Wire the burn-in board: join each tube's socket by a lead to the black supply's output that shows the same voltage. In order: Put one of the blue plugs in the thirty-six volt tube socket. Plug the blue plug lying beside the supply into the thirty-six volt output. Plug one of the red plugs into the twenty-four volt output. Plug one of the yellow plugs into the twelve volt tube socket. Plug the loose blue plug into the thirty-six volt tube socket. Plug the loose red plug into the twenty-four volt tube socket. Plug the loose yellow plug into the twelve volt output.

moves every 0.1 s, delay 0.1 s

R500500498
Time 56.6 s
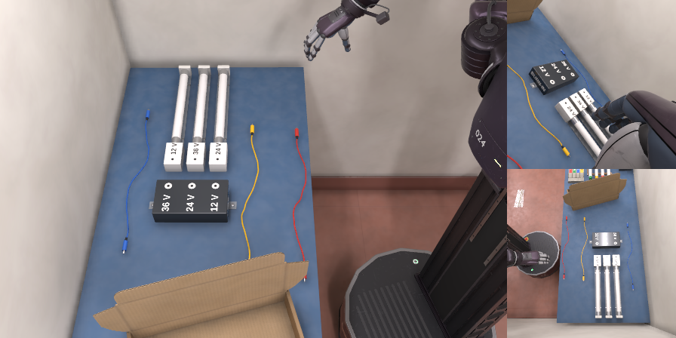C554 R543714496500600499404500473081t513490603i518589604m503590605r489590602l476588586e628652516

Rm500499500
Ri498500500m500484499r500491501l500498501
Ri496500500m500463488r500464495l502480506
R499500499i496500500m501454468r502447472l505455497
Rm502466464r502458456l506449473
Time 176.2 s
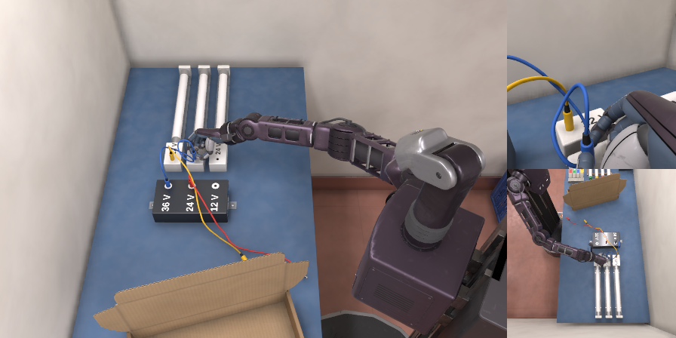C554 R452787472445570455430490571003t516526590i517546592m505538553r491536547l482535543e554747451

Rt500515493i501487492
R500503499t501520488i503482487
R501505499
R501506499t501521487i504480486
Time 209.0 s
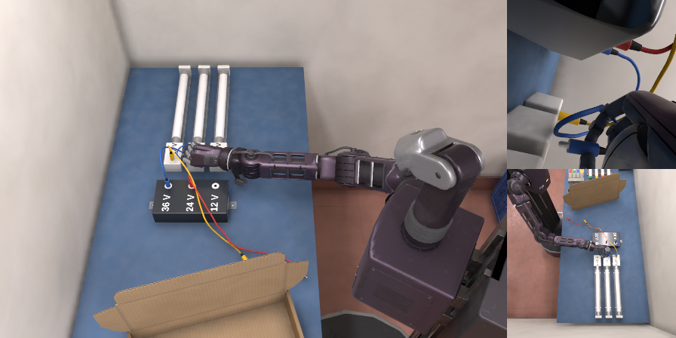C554 R450783474446533577416471453002t514528591i518547592m505538553r492536547l482535542e558762439

R502506499
R503505499
R502504499t502510495i500490494
Rt503512495i500488493
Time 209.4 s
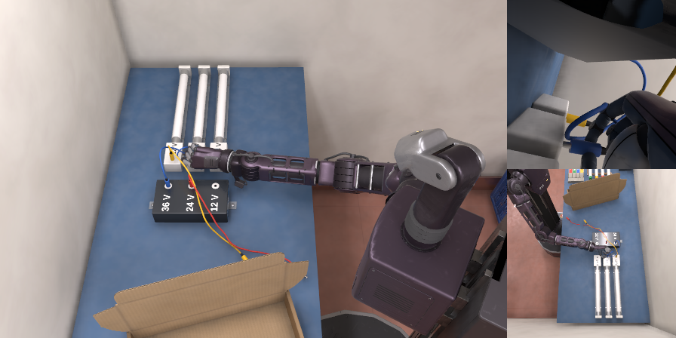C554 R450784474445532577417471453001t513529590i518547592m505538553r492536547l482535542e558764437

Rt503513494i500487492
Rt504515492i501485490
Rt504516491i502484489
R500500499t505517491
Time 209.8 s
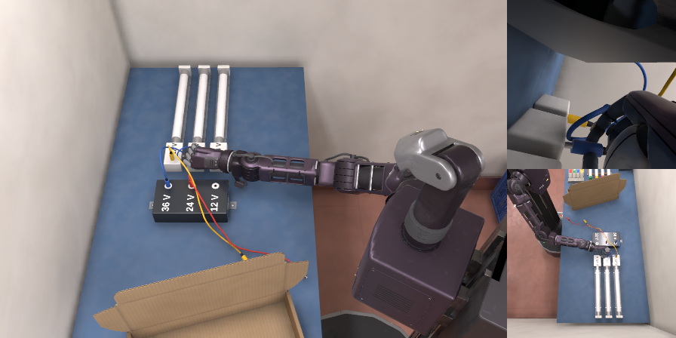C554 R450785474445532577416471453000t512529590i516547592m505538553r492536547l482535542e558764436

R500496499i503483489
R501494499
R503494497t504515492i503485490
R504497496t504510495i502489494
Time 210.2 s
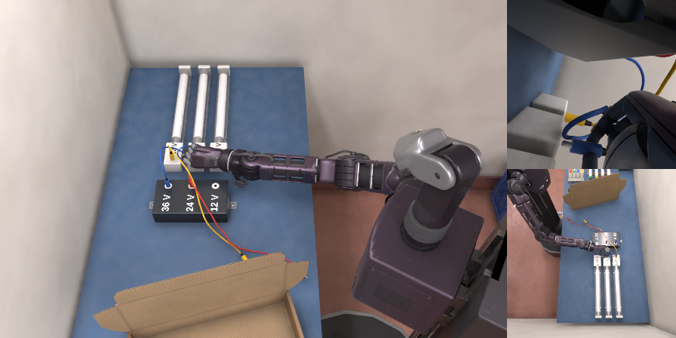C554 R451783474446533577416472453000t512529590i516547592m505538553r492536547l482535542e559763439

Rt503508496i501491495
hold
hold
R500498499500499497500t502509496
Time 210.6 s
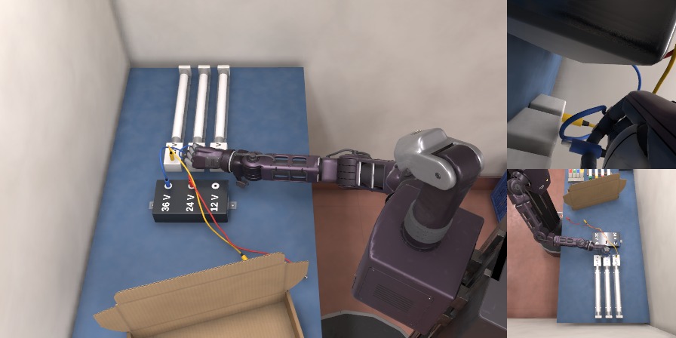C554 R451783473446533577416472453002t513528590i515547592m505538553r492536547l482535542e560763439

R501500500500499494500
R502502501500500494500t502510496
R502504500t502509496
R500504499
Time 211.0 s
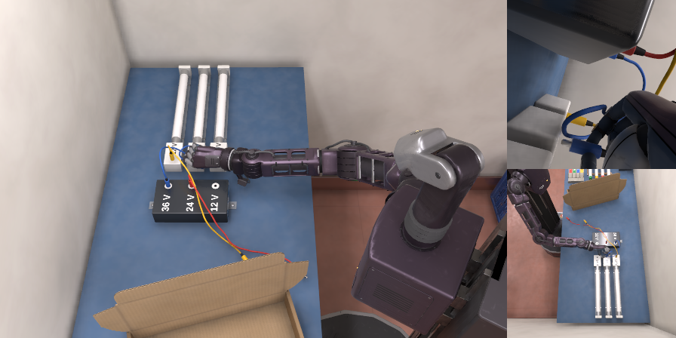C554 R452784474447536577415477453002t513528590i515547592m505538553r492536547l482535542e560758444

R500505498
R500504498
Rt503510496
Rt503512495i502489493
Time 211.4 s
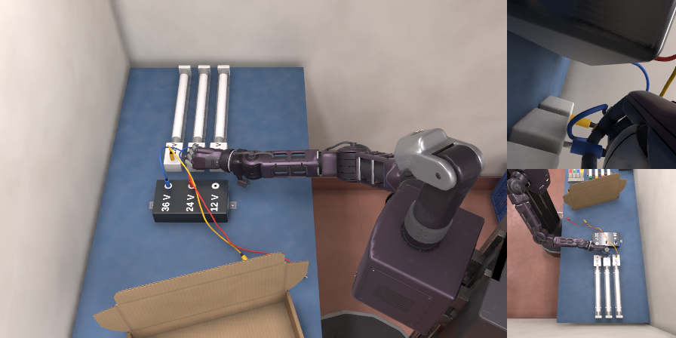C554 R452785473447536577415477453002t512528590i515547592m505538553r492536547l482535542e559759443

Rt504513494i503487492
Rt504515493i503486491
Rt504517490i503483488
R501503499t504519489i504482487
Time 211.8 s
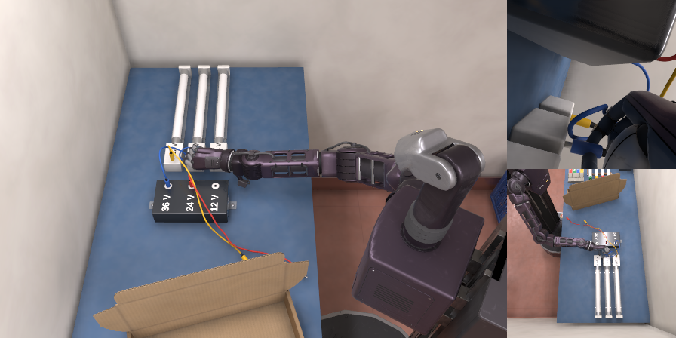C554 R452785473447536577415477453001t512529590i515547592m505538553r492536547l482535542e559759443

R501504499t505519489
hold
hold
hold
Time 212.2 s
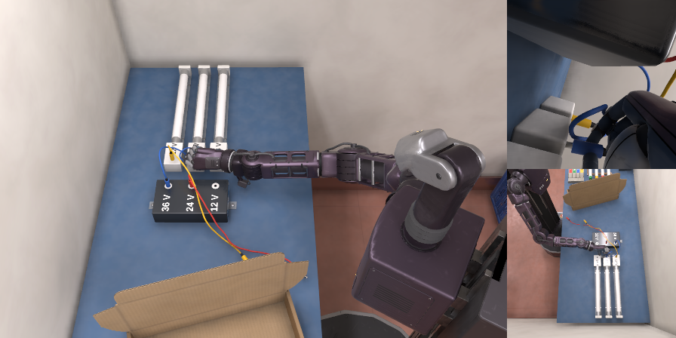C554 R452785473447536577415477453000t512529590i516547592m505538553r492536547l482535542e559760442

R500504500t506521487i505480485
R500505501t506522485i505479483
R500505501
hold
hold
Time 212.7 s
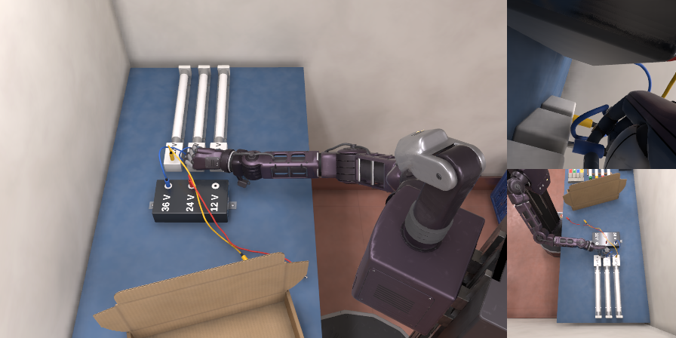C554 R452786474447536577415477453000t511530590i515547592m505538553r492536547l482535542e559760442

R500505500501500498500t507523485i506477482
R500507500502500496500t507524483i506477480
R500508500502500496500i506476480
R501508501t508524483
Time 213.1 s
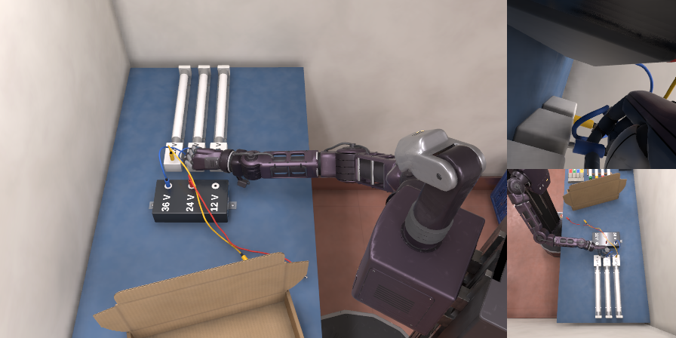C554 R451786473448536577415479452000t510531589i515547592m505538553r492536547l482535542e558759443

R502508501
R502509501
hold
hold
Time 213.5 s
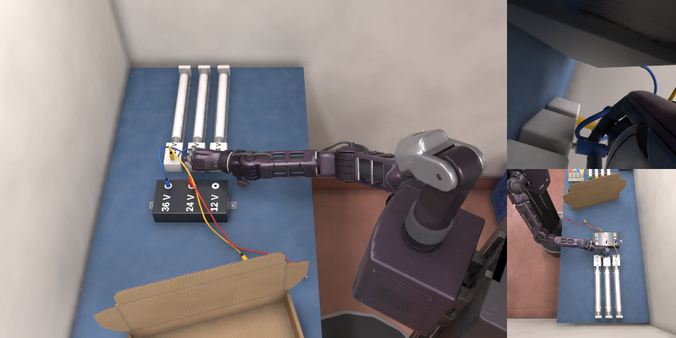C554 R451787474448536577415480452000t508532589i515547592m505538553r492536547l482535542e558759442

hold
R503508502
R504509503
R505510503
R505510503
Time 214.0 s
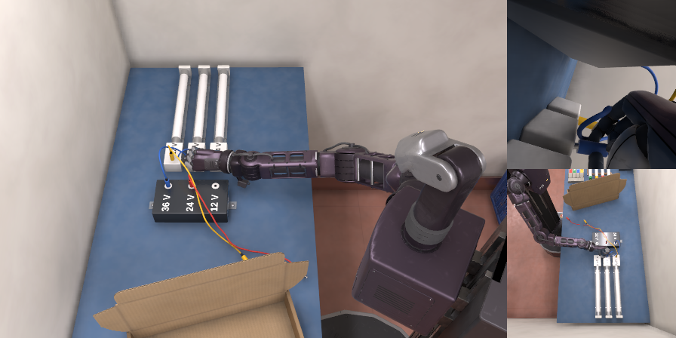C554 R451787474448536577415480452000t508533588i515548592m505538553r492536547l482535542e558759442

R505510503
R504511503
hold
hold
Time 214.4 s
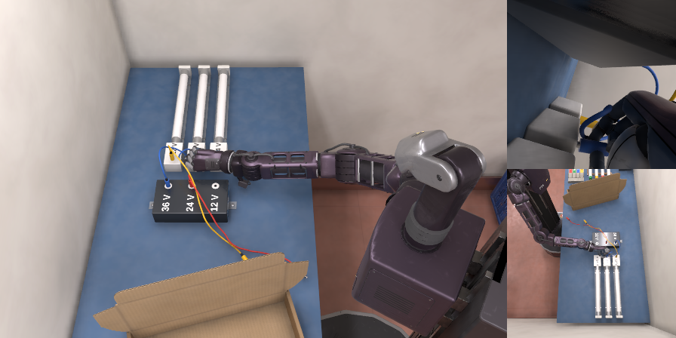C554 R452788474448536577415480452000t507534588i515549592m505538553r492536547l482535542e558760442

hold
R502510503
R501509504
R501509504
Rt511520486
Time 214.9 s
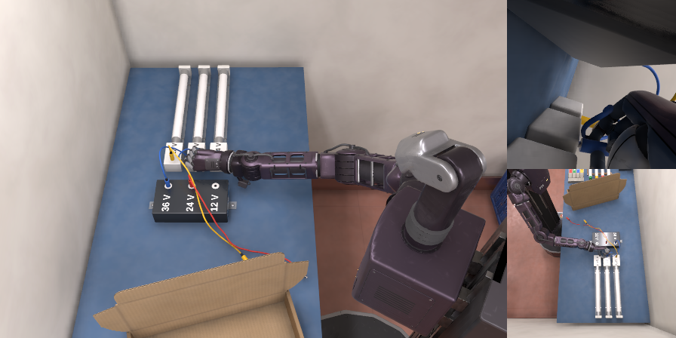C554 R452788474448536577415480452000t507534587i515549593m505538553r492537547l482535542e558760442

hold
hold
R501504500t510517490i506476481m500500501r500499501l500500501
R500500499500500500500t508507497i503486490m500500503r500498503l501498502e501496504
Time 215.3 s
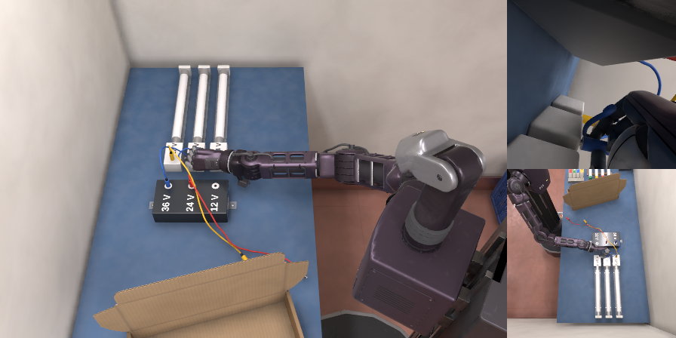C554 R452788475448536577414480452000t508534587i515549593m505538553r492536547l482535543e558759442

R500497499501500499500t507495502i500500497m500499507r500498506l501497504e501494506
R500496499502500498500t506491504i499505499m500500506r500498507l501498506e501492508
R500491498504500495500t505492503i499506499m500500503
R499486496505500492500t504494502m500500503r500500503
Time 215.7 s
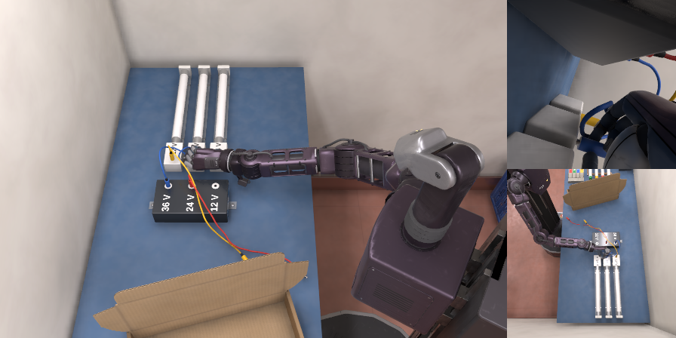C554 R451786474449536578414483452007t514526590i515553591m506537559r492533554l482532548e558756445

R500484496505500491500t501498501i499503500m500499504l500500501
R500487497505500491500i500500501l500500501
R501492498503500494500i500499500
Rt499501499
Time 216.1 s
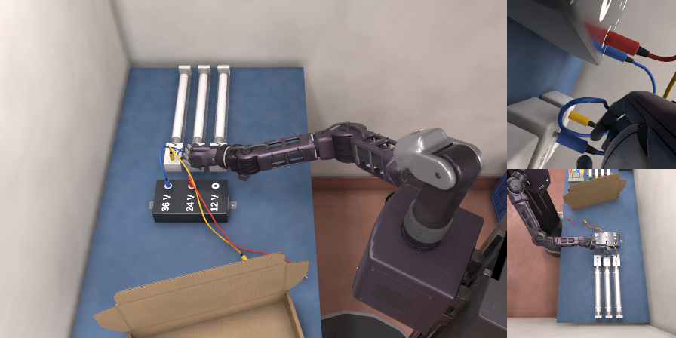C554 R452781474453537581413496451009t515524591i514555592m506536563r492534555l482532550e556747452

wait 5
R500500499
hold
hold
hold
hold
R499500500t500504500i500495500
hold
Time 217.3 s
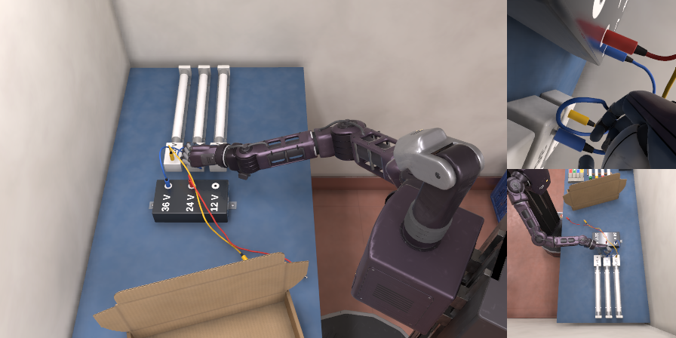C554 R452782474454537580413496451008t514525590i515554591m506536563r492534555l482532550e556747452

Ri500495500
Ri500495500
Rt500501500i500495500
Rt500502500i500495500
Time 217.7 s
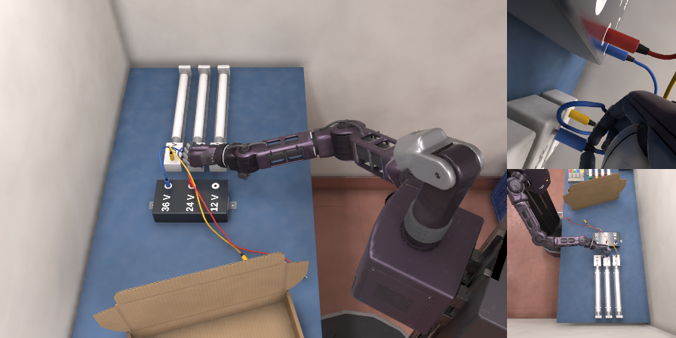C554 R451782474454537580413496451001t514529590i515548592m506536563r492534555l482532550e556747452

Rt500503500i501495499
Rt501500500i500499499
R501499499t501505498i501495497m500500499r500500499l500501499
Rt501509496i502491495m500500497r500500497l500500498
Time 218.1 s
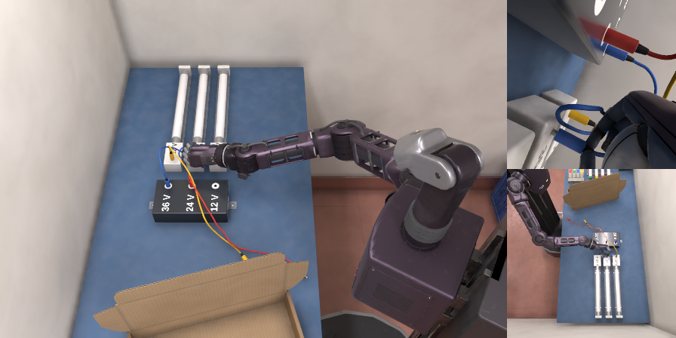C554 R451782474454537580413496451000t515529591i516545592m506536563r492534555l482532550e556747452

Rt501511495i502489494l501500498
R502501498m500500497r500500498l501500498
R503502498m500500497r500500498l501500498
R503504498t502511494i502490493r500500498l500500498
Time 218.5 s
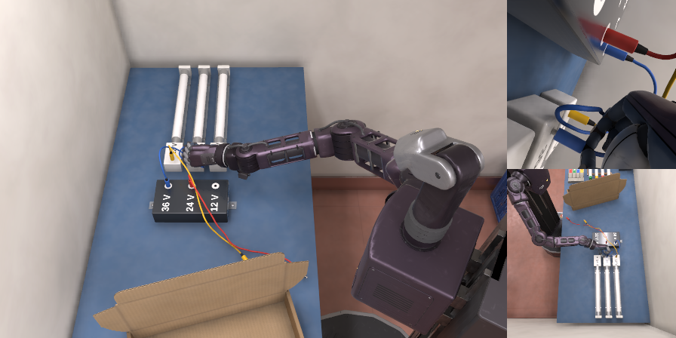C554 R452782474453537580413496451000t514530591i516544592m506536559r492534552l483533547e556747452

R502506499t502511494m500500497r500500498l500500498
Rr500500498l500500498
hold
Rm500500498r499501498l500501499
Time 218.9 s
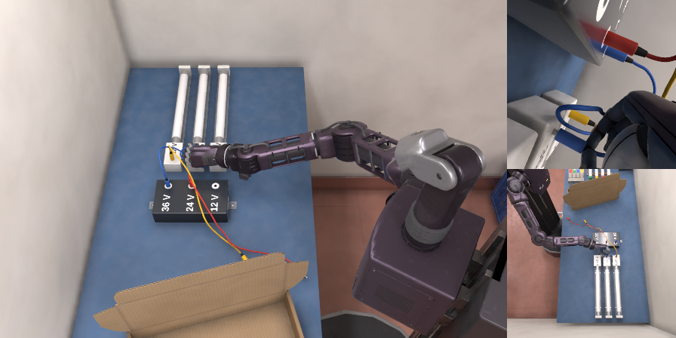C554 R452782474453536581413496451000t514531590i516544592m506536556r492534550l483533545e557747451

hold
hold
R501507500m500501499r500501499l500501499
R501509500
R500510500
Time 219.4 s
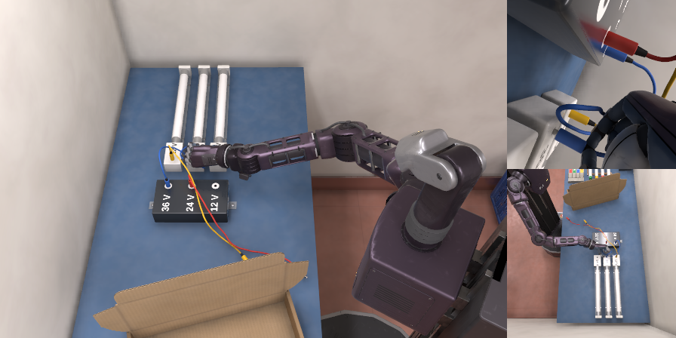C554 R452782474453536581413496451000t514531590i516544592m506537554r492535548l482534543e557748451

R500511499
hold
R501511500
R501511500
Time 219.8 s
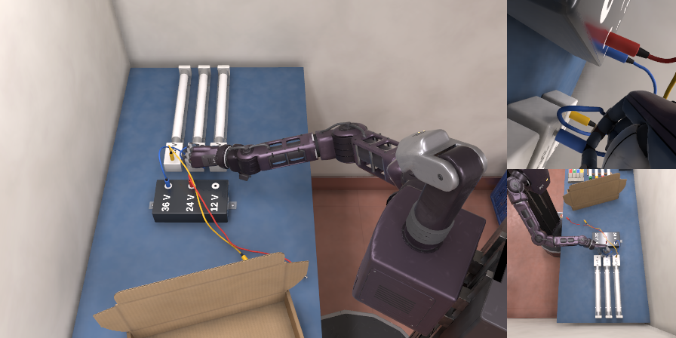C554 R452782474453536581413496451000t514531590i516545592m506537553r492535548l482535543e556748451

hold
hold
R501512500
R501513500
R501514500
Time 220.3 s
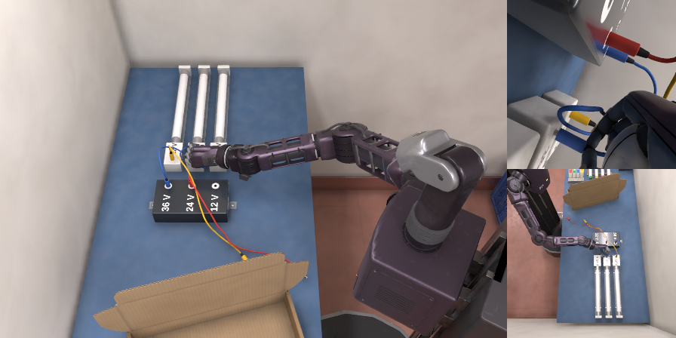C554 R452783474453536581413496451000t514531590i516545592m506537553r492535548l482535543e557749451

R500512500
hold
hold
R501506499500500499500t502510495i502489494m500501499r500501499
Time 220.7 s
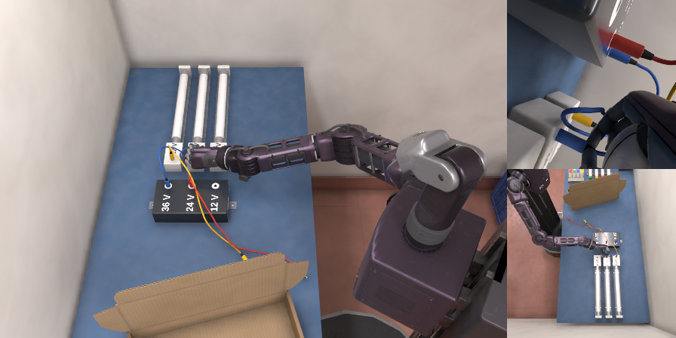C554 R452783474453536581413495451000t514531590i516545592m506537553r492535548l482535543e556749450

R500501499500500500500t501505497i501495496m500500501r500500501l500500501
R500500499t501497500i500505499m500499506r500498503l501498502
R500499498t501496500i499506500r500499504l500499504
R502496494t501492502i499510501r500499504l500499503
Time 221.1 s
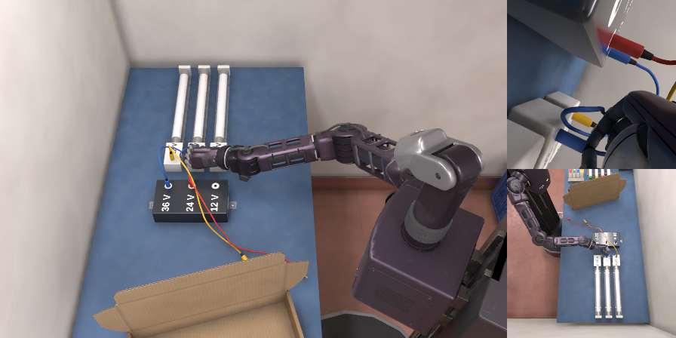C554 R452783474453536581413495451000t514530590i516547591m506537557r492534550l482533545e557749451

R505491490500500500500t500493501m499500504
R510481484497499498500t500496500l500500501
R514470479492498495500r500500502l500500501
R516455477486496491500m500500501l500500501
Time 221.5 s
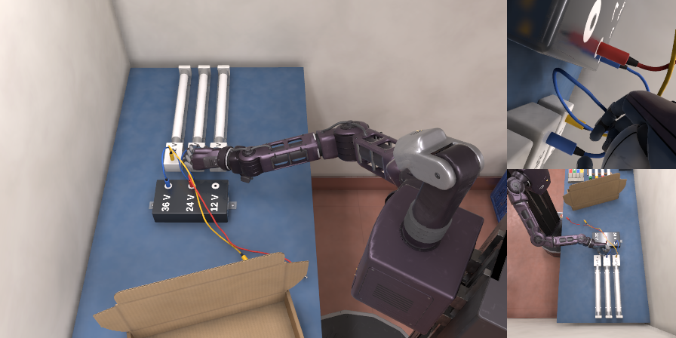C554 R454779469453539579413495451011t515523591i515556592m505536562r492534553l482533547e560744455

R517444477482494488500r500500502l501500501
R518435479480494486500l501500501
R520434478479494485500r500500501l500500501
R524444474479494485500l500500501e508446513
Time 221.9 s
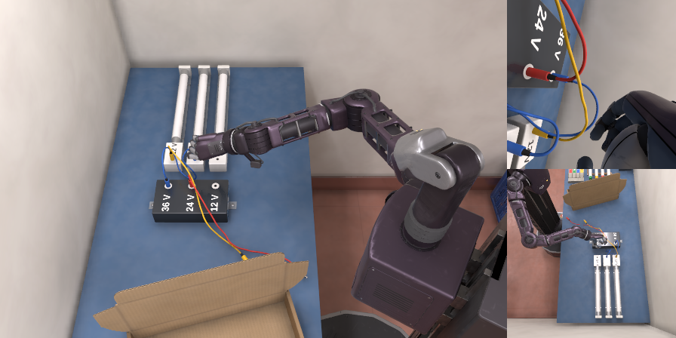C554 R461758461456563564416497446011t515523591i515556592m505536562r492534555l482533549e563722465

R528461468479493485500l500500501e509459508
R535483460479494484500
R540502454480494484500
R543514450480494483500
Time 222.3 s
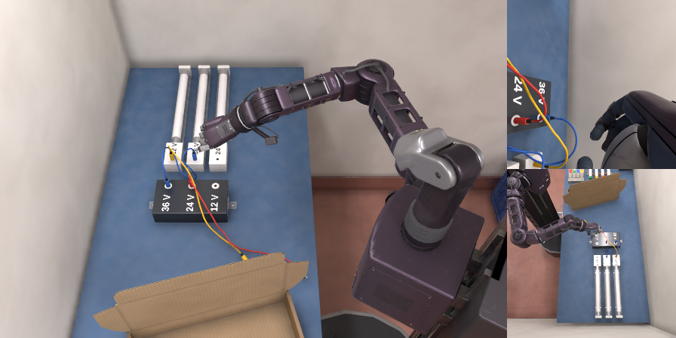C554 R473746447467585540420497440011t515523591i515556592m505536562r492534555l482533550e568711467

R544519450480494483500
R545520448480494482500
R544520448481494482500
R543521449481494482500e505507500
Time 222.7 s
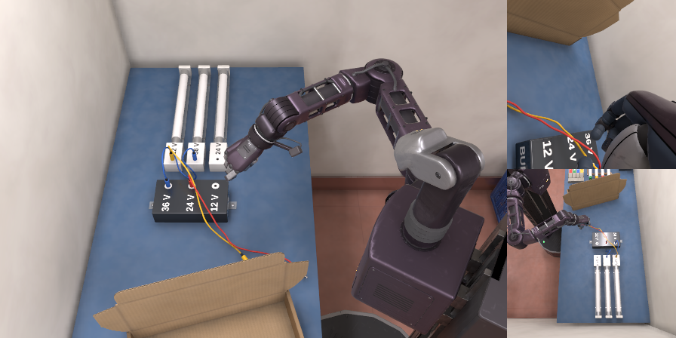C554 R491754427485598514425498434011t515523591i515556592m505536562r492534555l482533550e572714468

R543523449481495482500
R539530454482495481500
R534539460482495481500
R527551466483495481500
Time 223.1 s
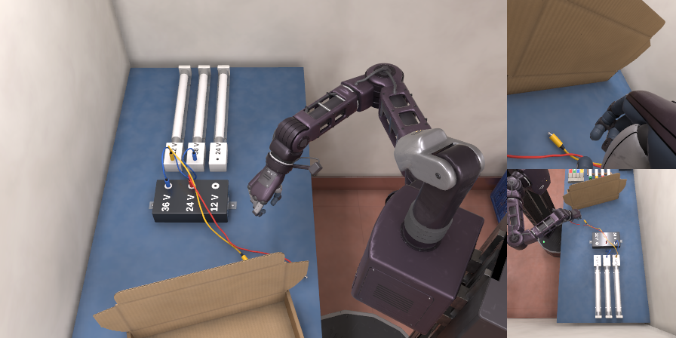C554 R508764407509599490430499429011t515523591i515556592m505536562r492534555l482533550e573720467

R522559472483495481500
R519560476485495482500
R518555480487496485500
R513540485492497490500
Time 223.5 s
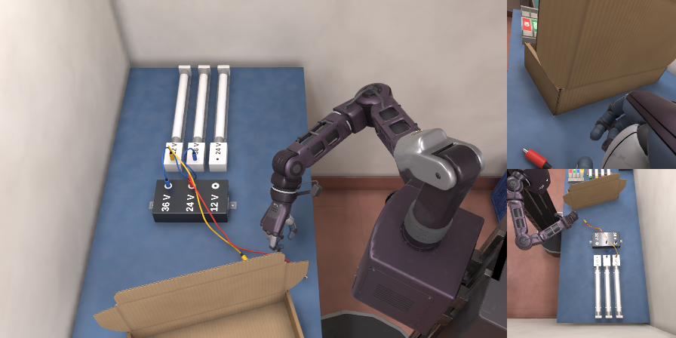C554 R517786396534589471435500424011t515523591i515556592m505536562r492534555l482533550e569734463

R509527490496498495500e496514493
R503513495
R501505498500500500500
hold
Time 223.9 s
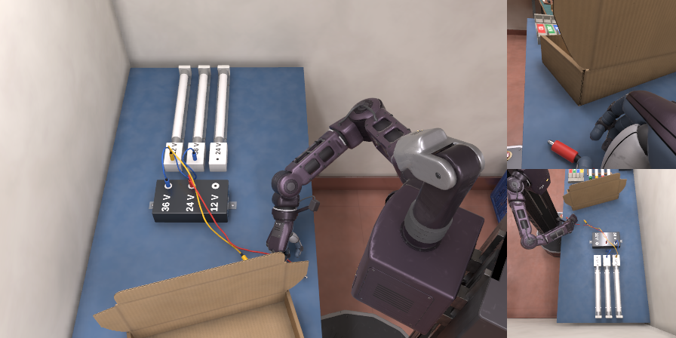C554 R521795393541585466437500423011t515523591i515556592m505536562r492534555l482533550e568738461

R500499500
hold
hold
R503503496501497500500
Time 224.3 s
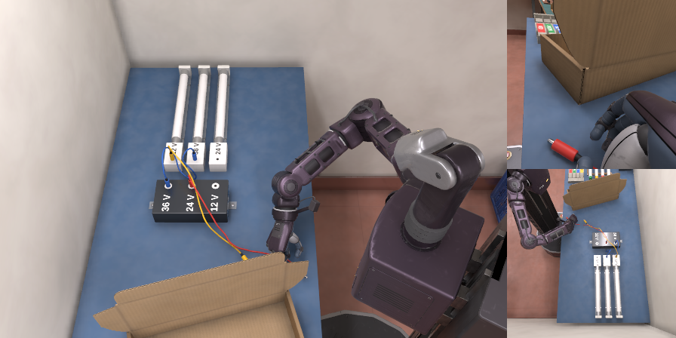C554 R521795393541585466437500423011t515523591i515556592m505536562r492534555l482533550e568738461

R506507493501493500500
R508512490501491501500
R508515491501492501500
R506514494
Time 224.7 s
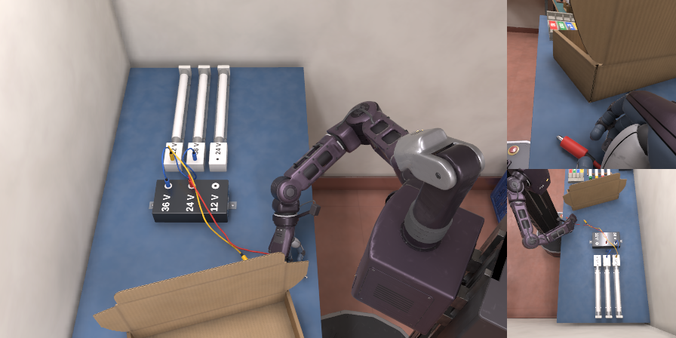C554 R523800390543586471444500417011t515523591i515556592m505536562r492534555l482533550e566740459

R503511497500498500500
hold
hold
R500502499i499500500
